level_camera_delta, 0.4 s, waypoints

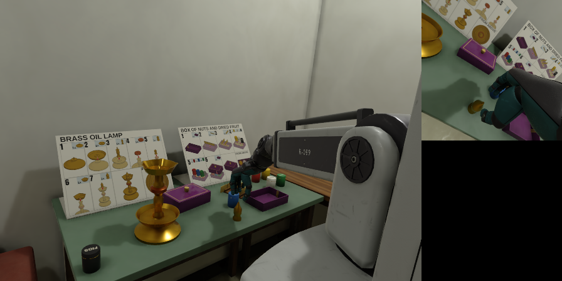R 127 392 866, 0 100 0, -56 0 83, 43, tips 15 19 122, 21 76 123, 4 77 123, -12 77 119, -28 78 107. Base. Camera 493, 1 22 97, 100 -6 0

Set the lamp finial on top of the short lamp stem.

R499536501500499500500t500500500i500499500m500500500r500500500l500497501 B500500500
